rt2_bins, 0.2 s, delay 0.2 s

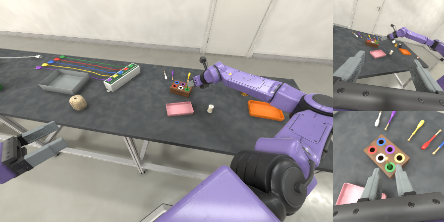R 557 -524 920, 67 -5 -74, -8 -100 0, 30. L 438 92 1106, 18 -98 -10, -94 -20 28, 94. Camera 113 -43 1433, 53 -36 -77, -56 -83 0

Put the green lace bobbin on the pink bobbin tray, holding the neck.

0 132 127 123 128 128 128 174 128 128 128 128 128 128 0
